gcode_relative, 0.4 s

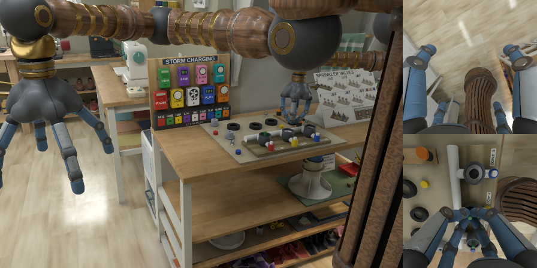R 476 -417 126, 1 -1 -100, -43 90 -1, 7, tips 0 -13 179, 13 0 180, -1 13 179, -13 0 179. L 376 624 327, -1 0 -100, 100 -1 -1, 195, tips 0 110 179, 110 0 179, 0 -110 179, -110 0 179. Camera -231 768 639, 68 -60 -41, -66 -75 0

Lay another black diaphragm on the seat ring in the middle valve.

T1 G91 G1 X-0.4 Y27.0 Z-0.7 A0.0 B0.0 C0.0 S0.0
